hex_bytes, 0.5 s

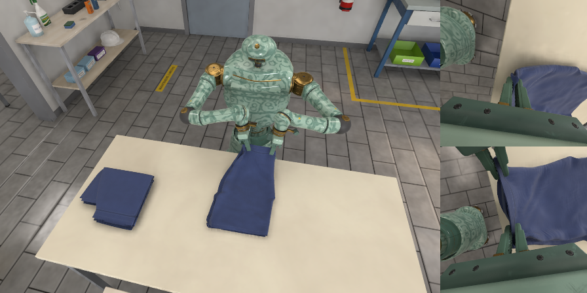R 123 1009 879, 25 94 -21, -23 -16 -96, 8. L 237 1011 853, -16 98 -13, -16 -16 -97, 8. Base. Camera 1106, -2 75 66, 100 3 0

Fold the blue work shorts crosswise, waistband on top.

81C7F37A47E9800805ED97FE7F77A87F77FC7FFEEF800800800
